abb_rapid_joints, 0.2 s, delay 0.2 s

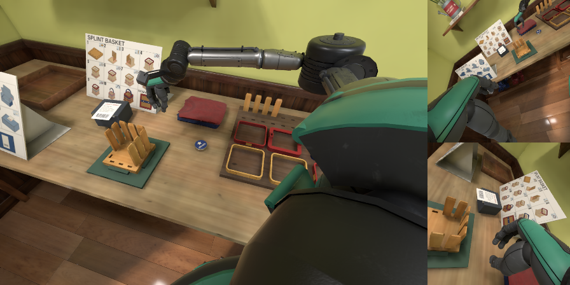R joints 90 65 -93 98 66 -50 37, 574 -288 188, 3 1 -100, 99 10 3, 20, tips 15 29 124, 24 64 126, 6 64 125, -10 40 66, -21 39 59. L joints -12 94 57 86 119 -103 -37, 361 457 487, 0 1 -100, -66 75 1, 96, tips 15 12 123, 21 -106 124, 4 -106 125, -13 -107 122, -28 -104 102. Torso joints 310. Base. Head -44 45. Camera 86 -56 565, 47 -49 -73, -69 -72 4
T_ROB_R: MoveAbsJ [89.8,64.6,-93.5,98.1,65.8,-50.1,36.9], vmax, fine, tool0;
T_ROB_R: g_MoveTo 19.9;
T_ROB_R: Set_thumb [15.0,29.3,124.4];
T_ROB_R: Set_index [23.6,64.4,125.7];
T_ROB_R: Set_middle [6.4,64.0,125.5];
T_ROB_R: Set_ring [-9.7,40.3,65.7];
T_ROB_R: Set_little [-21.5,38.8,59.3];
T_ROB_L: MoveAbsJ [-12.4,93.8,56.5,86.3,119.2,-103.2,-36.6], vmax, fine, tool0;
T_ROB_L: g_MoveTo 96.0;
T_ROB_L: Set_thumb [15.0,12.0,123.1];
T_ROB_L: Set_index [21.1,-105.7,124.2];
T_ROB_L: Set_middle [4.0,-106.2,125.3];
T_ROB_L: Set_ring [-12.5,-106.9,121.5];
T_ROB_L: Set_little [-28.1,-104.4,102.2];
Set_torso [309.6];
Set_base [0.0,0.0,0.0];
Set_head [-43.8,44.6];

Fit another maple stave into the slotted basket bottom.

T_ROB_R: MoveAbsJ [88.7,77.7,-91.4,103.3,63.8,-53.0,41.4], vmax, fine, tool0;
T_ROB_R: g_MoveTo 19.8;
T_ROB_R: Set_thumb [15.1,29.1,124.4];
T_ROB_R: Set_ring [-9.7,40.4,65.5];
T_ROB_R: Set_little [-21.0,38.9,58.5];
